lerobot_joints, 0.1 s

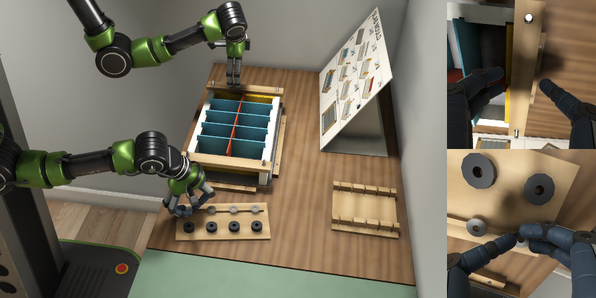R joints -13 -4 104 14 -60 159, 493 -99 876, 3 2 -100, -85 -52 -4, 8, tips 0 -14 129, 12 6 130, -12 15 131. L joints 13 14 99 -37 -99 -114, 533 389 970, 2 -4 -100, 1 100 -4, 45, tips 0 32 145, 12 -30 146, -12 -30 147. Torso joints 711. Base. Camera 730 -963 1833, -13 75 -64, 99 17 0
{"right_j1.pos": -13.0, "right_j2.pos": -4.4, "right_j3.pos": 104.2, "right_j4.pos": 14.5, "right_j5.pos": -59.6, "right_j6.pos": 158.7, "right_grip.pos": 6, "right_thumb_x.pos": 0.0, "right_thumb_y.pos": -14.2, "right_thumb_z.pos": 129.2, "right_index_x.pos": 11.5, "right_index_y.pos": 6.5, "right_index_z.pos": 129.6, "right_middle_x.pos": -11.5, "right_middle_y.pos": 15.1, "right_middle_z.pos": 130.8, "left_j1.pos": 13.5, "left_j2.pos": 14.1, "left_j3.pos": 98.8, "left_j4.pos": -36.6, "left_j5.pos": -99.0, "left_j6.pos": -114.0, "left_grip.pos": 35, "left_thumb_x.pos": 0.0, "left_thumb_y.pos": 31.6, "left_thumb_z.pos": 145.5, "left_index_x.pos": 11.5, "left_index_y.pos": -30.0, "left_index_z.pos": 146.3, "left_middle_x.pos": -11.5, "left_middle_y.pos": -30.1, "left_middle_z.pos": 146.8, "t1.pos": 710.9, "forward.pos": 0.0, "left.pos": 0.0, "turn_left.pos": 0.0}

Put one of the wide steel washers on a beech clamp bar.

{"right_j1.pos": -13.0, "right_j2.pos": -4.4, "right_j3.pos": 105.4, "right_j4.pos": 14.2, "right_j5.pos": -61.1, "right_j6.pos": 159.2, "right_grip.pos": 0, "right_thumb_x.pos": 0.0, "right_thumb_y.pos": -9.9, "right_thumb_z.pos": 128.0, "right_index_x.pos": 11.5, "right_index_y.pos": 6.6, "right_index_z.pos": 129.4, "right_middle_x.pos": -11.5, "right_middle_y.pos": 11.0, "right_middle_z.pos": 129.7, "left_j1.pos": 13.5, "left_j2.pos": 14.1, "left_j3.pos": 98.8, "left_j4.pos": -36.6, "left_j5.pos": -99.1, "left_j6.pos": -114.0, "left_grip.pos": 35, "left_thumb_x.pos": 0.0, "left_thumb_y.pos": 32.0, "left_thumb_z.pos": 145.5, "left_index_x.pos": 11.5, "left_index_y.pos": -30.5, "left_index_z.pos": 146.2, "left_middle_x.pos": -11.5, "left_middle_y.pos": -30.0, "left_middle_z.pos": 146.8, "t1.pos": 710.8, "forward.pos": 0.0, "left.pos": 0.0, "turn_left.pos": 0.0}
